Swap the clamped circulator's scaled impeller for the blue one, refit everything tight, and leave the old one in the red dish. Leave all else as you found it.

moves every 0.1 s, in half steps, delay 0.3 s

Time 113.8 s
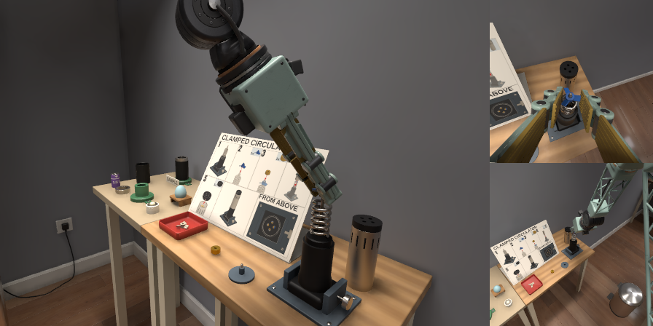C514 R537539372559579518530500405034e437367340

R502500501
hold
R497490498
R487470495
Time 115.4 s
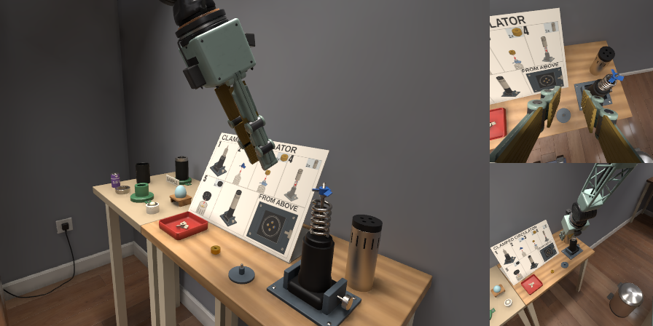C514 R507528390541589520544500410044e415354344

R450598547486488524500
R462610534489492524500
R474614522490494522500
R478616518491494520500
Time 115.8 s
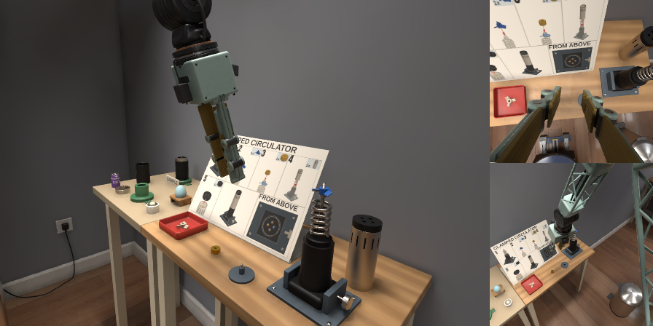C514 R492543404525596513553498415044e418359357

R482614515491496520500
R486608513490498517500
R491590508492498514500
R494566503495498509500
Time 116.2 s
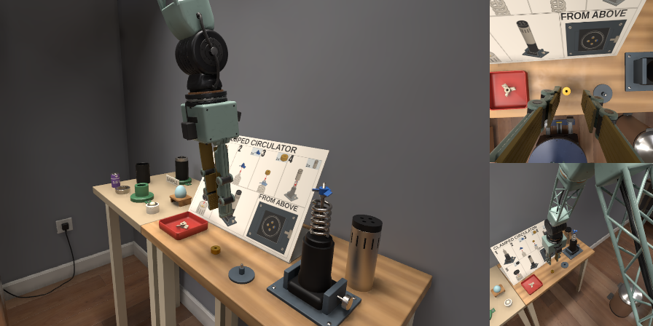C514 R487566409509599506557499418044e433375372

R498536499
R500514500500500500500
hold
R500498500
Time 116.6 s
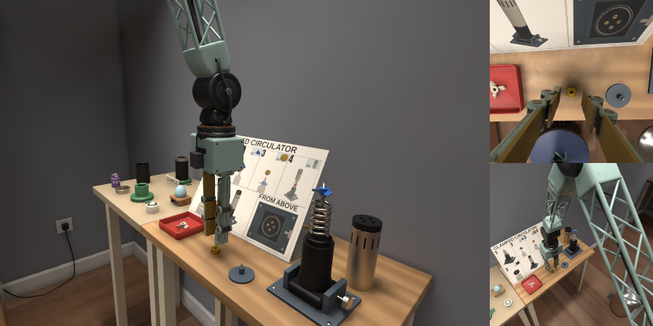C514 R485584410500600500558500418044e445390382

hold
R500508500
R500520500
R501528498
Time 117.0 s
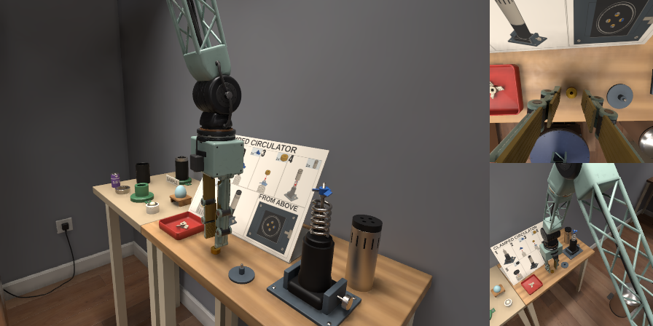C514 R485584410500600500558500418044e446392383

R499526497
R500522500
R500518500
R500512500
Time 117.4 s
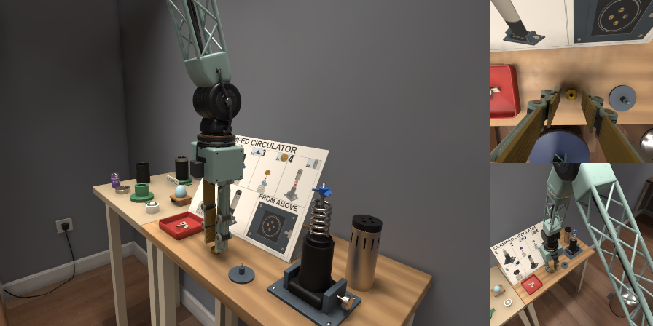C514 R485588410500600500558500418044e448394384

R500506500
hold
R500500500500500500460
R498500499500500500460
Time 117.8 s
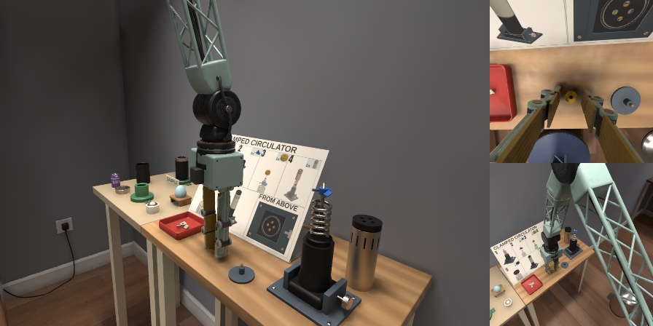C514 R485592410500600500558500418044e450397385

R500500500500500500460
R500500500500500500468
hold
hold
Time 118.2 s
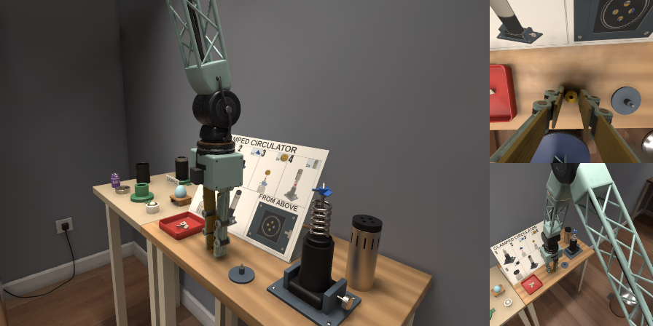C514 R485592410500600500558500418026e450397385

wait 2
R500476500
R500448500500494500500
R502414497500470500500
R506396497500446500500
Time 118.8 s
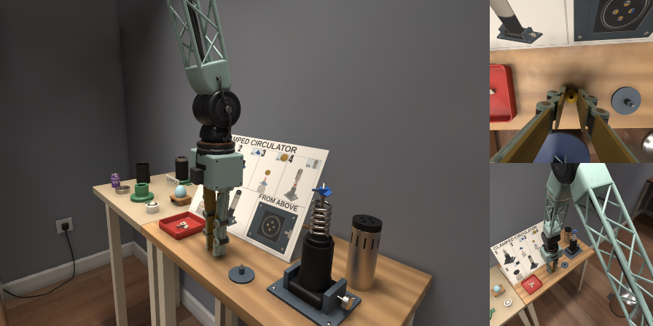C514 R485592410500600500558500418024e450397385

R507382495499430502500
R507378495499424502500
R507378495496420502500
R508378493496420502500
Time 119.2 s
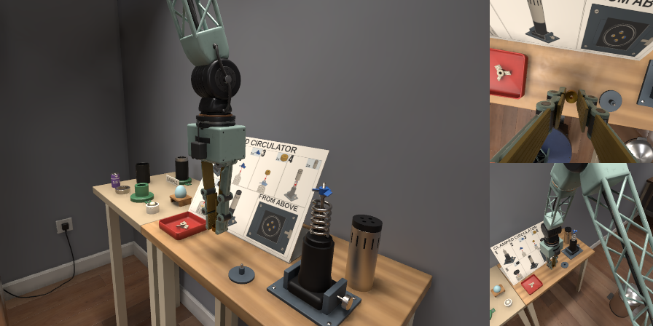C514 R486576410501600501573499432024e442386379

R510380494497420501500
R514384492499422502500
R522394485499422502500
R534410476498424503500
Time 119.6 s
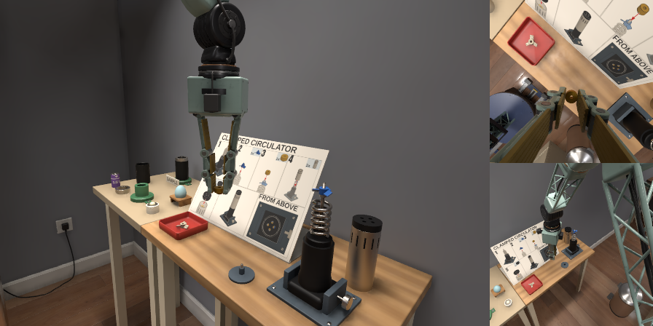C514 R487547408501600500599499489024e429370369

R551432467499428502500
R566450457497432501500
R583470444498434499500
R596486437498436499500
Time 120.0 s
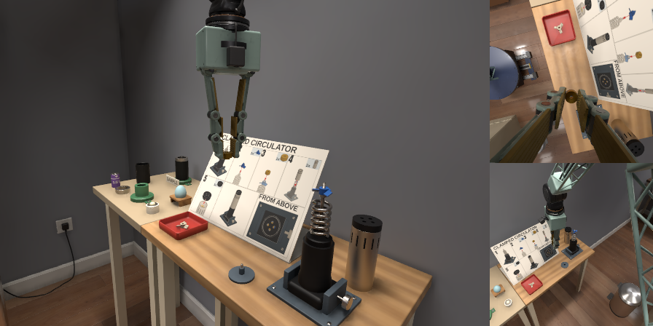C514 R493526405500600501590499544024e420361359

R603498432498440499500
R605504429499442497500
R605506429498440496500
R602506430498440496500
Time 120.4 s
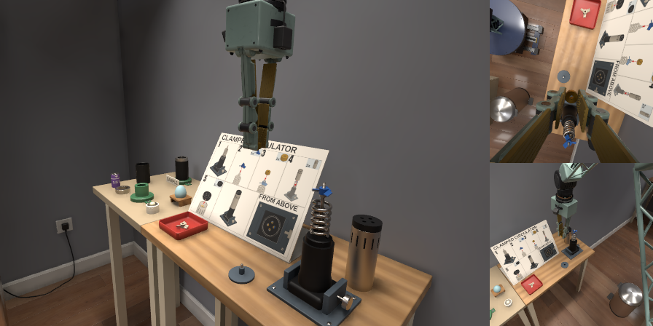C514 R508521395499600501564500577024e426362352

R590516439499442495500
R573530449499444495500
R544538472499456495500
R518538489499470495500
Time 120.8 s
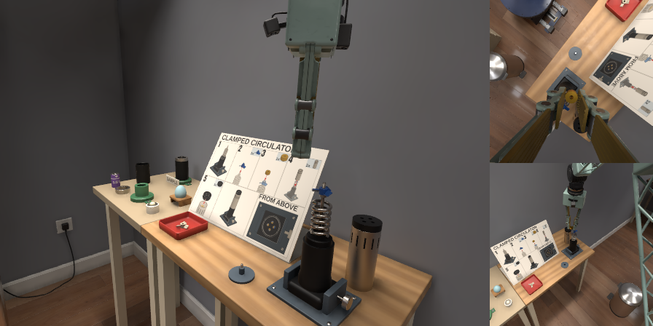C514 R531521378498600501520500598024e439369346

R503524499498486496500
R497510501499496497500
hold
R500500500
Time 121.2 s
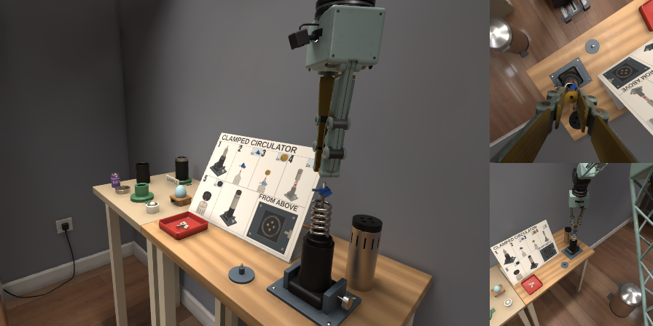C514 R539528373499600500492500600024e447375344

hold
R501504498
R501508498
R502512501
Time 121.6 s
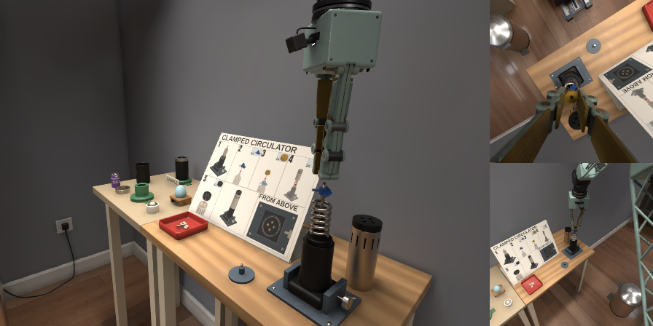C514 R539529373500600500491500600024e447375344

R502510501
R500508500
R498508499
R500510500
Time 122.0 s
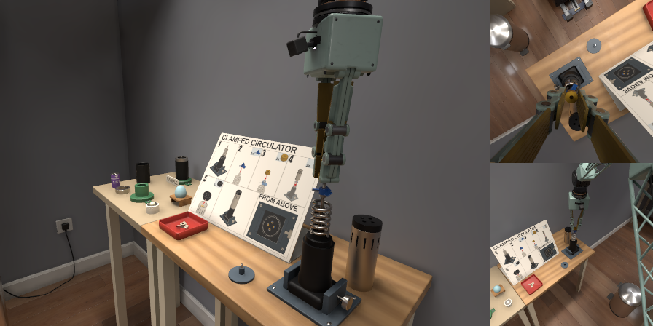C514 R539531373500600500491500600024e448376344

R502510501
hold
hold
R500504500500534500500
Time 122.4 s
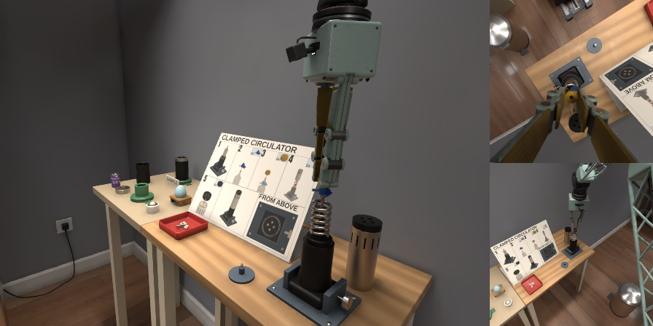C514 R539533373500600500491500600024e449377344

R500504500500568500500
R500504500500584500500
R500504500500584500500
R500504500500586500500
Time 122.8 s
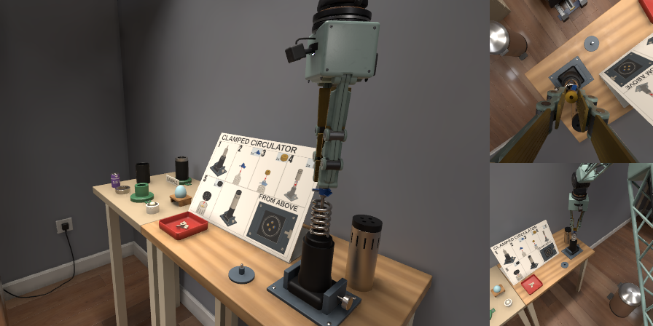C514 R539533373500600500507500600024e449377344

R500504500500586500500
R500504500500586500500
R500504500500584500500
R500504500500586500500
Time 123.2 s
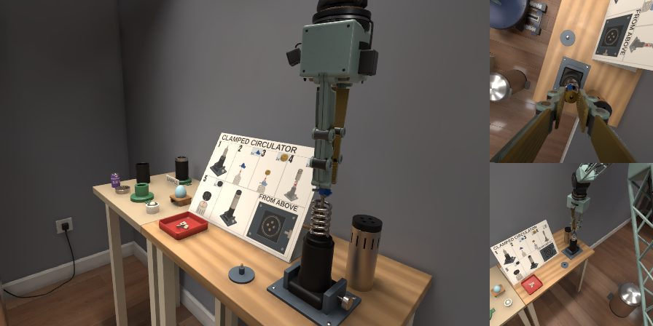C514 R539533373500600500564500577024e449377344

R500504500500586500500
R500504500500586500500
R500504500500586500500
R500504500500586500500
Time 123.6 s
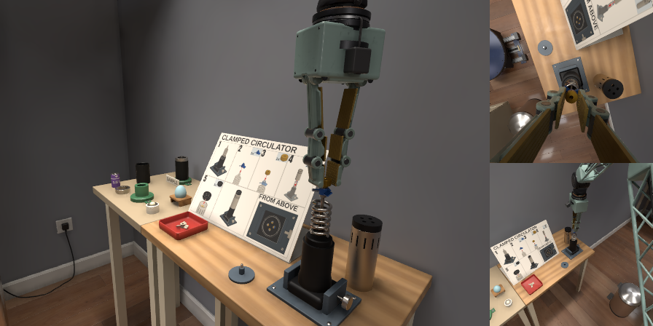C514 R539533373500600500597500526024e449377344

R500504500500584500500
R500504500500584500500
R500504500500586500500
R500504500500586500500
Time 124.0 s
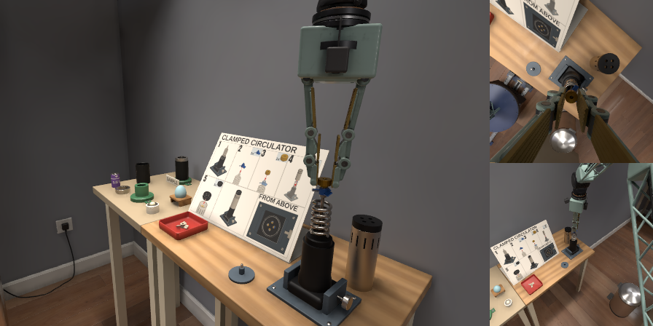C514 R539533373500600500596500472024e449377345

R500504500500586500500
R500504500500586500500
R500504500500586500500
R500504500500584500500
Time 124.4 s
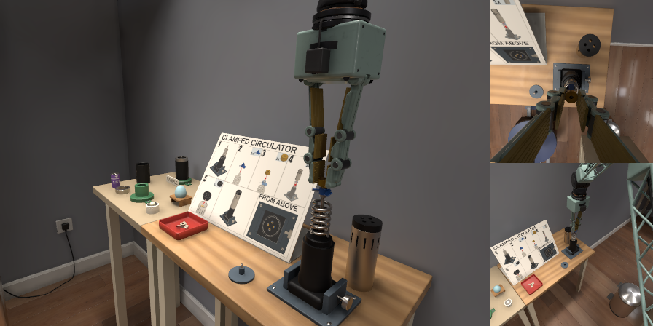C514 R539533373500600500556500417024e449377345

R500504500500584500500
R500504500500586500500
R500504500500586500500
R500504500500586500500
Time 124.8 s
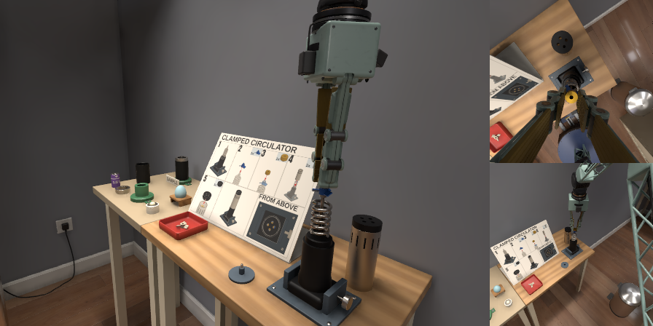C514 R539533373500600500498500400024e449377345

R500504500500586500500
R500504500500586500500
R500504500500584500500
R500504500500584500500
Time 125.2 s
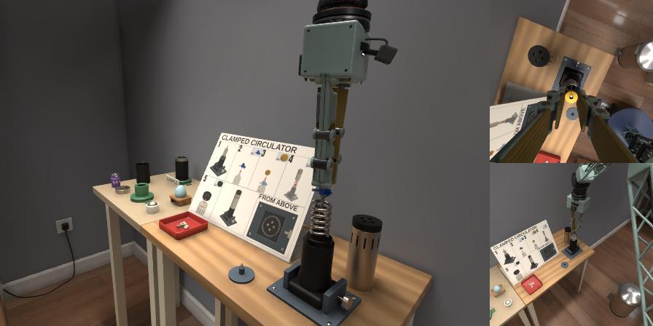C514 R539533373500600500440500420024e449377345

R500504500500586500500
R500504500500586500500
R500504500500586500500
R500504500500586500500
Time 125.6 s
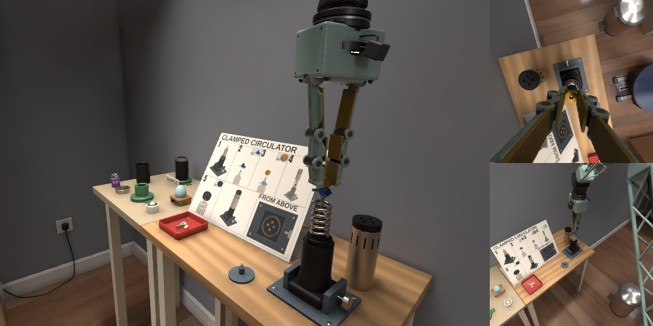C514 R539533373500600500405500469024e449377344

R500504500500586500500
R500504500500584500500
R500504500500586500500
R500504500500586500500
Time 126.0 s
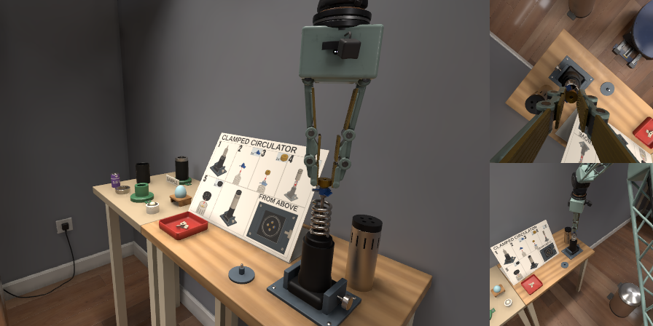C514 R539533373500600500405500530024e449377344

R500504500500576500510
R500504500500544500509
hold
hold
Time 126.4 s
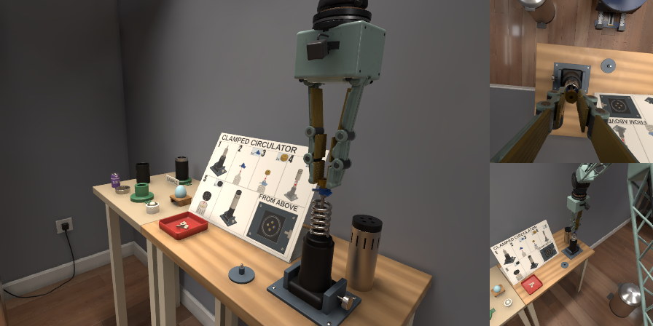C514 R539533373500600500440500580024e449377344

R500500500500490500500
R500500500500460500500
R500500500500430500500
R500500500500416500500
